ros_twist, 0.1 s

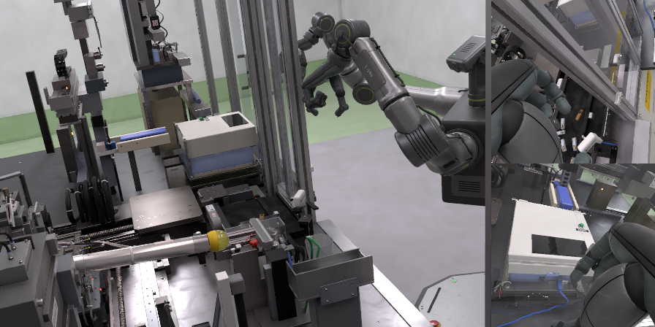R 722 65 290, 2 29 -96, 94 32 11, 36, tips 18 17 148, 18 90 149, 7 52 89, -12 48 79, -25 47 71. L 349 572 309, -6 7 -100, -99 11 7, 35, tips 19 -19 137, 19 -91 134, 7 -52 88, -12 -48 79, -25 -46 71. Camera -324 2022 760, 52 -78 -33, -85 -51 -13

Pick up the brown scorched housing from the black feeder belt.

right_twist: {linear: {x: -0.057, y: -0.022, z: -0.002}, angular: {x: 0.38, y: -0.08, z: 0.48}}
right_gripper: {position: 0.024}
right_thumb: {thumb_x: 0.000, thumb_y: 0.029, thumb_z: 0.000}
right_index: {index_x: 0.001, index_y: 0.027, index_z: 0.000}
right_middle: {middle_x: 0.000, middle_y: 0.000, middle_z: 0.000}
right_ring: {ring_x: 0.000, ring_y: 0.000, ring_z: 0.000}
right_little: {little_x: 0.000, little_y: 0.000, little_z: 0.000}
left_twist: {linear: {x: 0.158, y: 0.132, z: -0.087}, angular: {x: -0.07, y: -0.06, z: -0.55}}
left_gripper: {position: 0.020}
left_thumb: {thumb_x: -0.005, thumb_y: -0.059, thumb_z: 0.008}
left_index: {index_x: 0.009, index_y: 0.093, index_z: -0.054}
left_middle: {middle_x: 0.000, middle_y: 0.000, middle_z: -0.020}
left_ring: {ring_x: 0.000, ring_y: 0.001, ring_z: -0.028}
left_little: {little_x: 0.001, little_y: -0.007, little_z: -0.023}
